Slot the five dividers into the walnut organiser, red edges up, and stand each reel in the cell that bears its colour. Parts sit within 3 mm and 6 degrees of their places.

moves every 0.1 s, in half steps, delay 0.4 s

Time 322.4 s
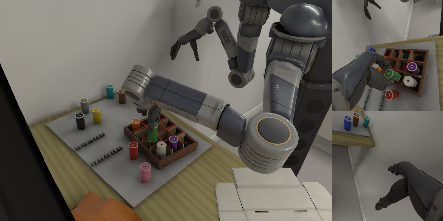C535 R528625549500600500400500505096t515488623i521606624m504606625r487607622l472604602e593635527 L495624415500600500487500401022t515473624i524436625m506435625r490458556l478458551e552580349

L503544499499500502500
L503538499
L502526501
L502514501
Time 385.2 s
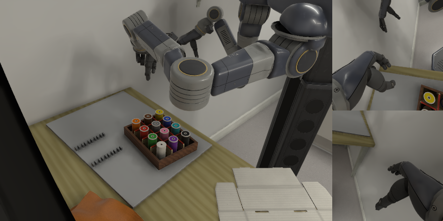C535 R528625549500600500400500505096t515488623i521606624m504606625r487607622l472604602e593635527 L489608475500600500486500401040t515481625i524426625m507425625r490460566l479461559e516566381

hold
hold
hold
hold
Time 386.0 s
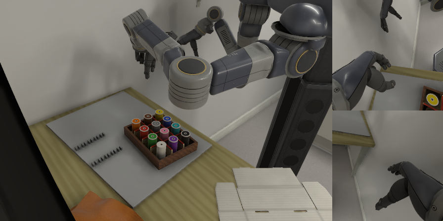C535 R528625549500600500400500505096t515488623i521606624m504606625r487607622l472604602e593635527 L489608475500600500486500401040t515481625i524426625m507425625r490460566l479461559e516566381

hold
hold
hold
hold
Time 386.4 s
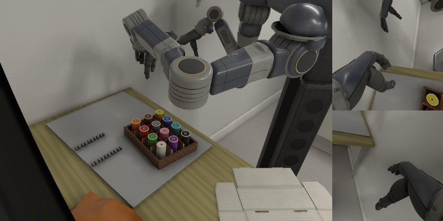C535 R528625549500600500400500505096t515488623i521606624m504606625r487607622l472604602e593635527 L489608475500600500486500401040t515481625i524426625m507425625r490460566l479461559e516566381

done
